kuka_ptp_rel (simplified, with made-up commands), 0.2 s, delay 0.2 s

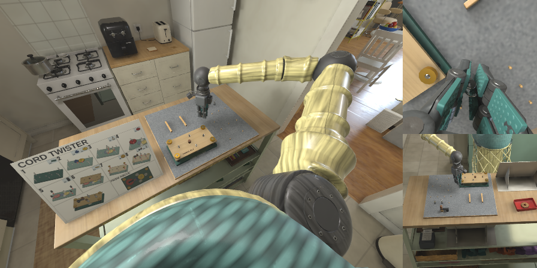R joints 113 73 58 116 -89 -78 7, 627 -430 1017, 1 0 -100, 55 -83 1, 10. Torso joints 750. Base. Head -36 50. Camera 112 -47 1594, 52 -38 -76, -59 -81 0

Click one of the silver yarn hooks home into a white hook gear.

PTP_REL {A1 1.04, A2 1.11, A3 -0.68, A4 5.65, A5 -0.88, A6 -0.55, A7 19.13}
GRIP(0.4)
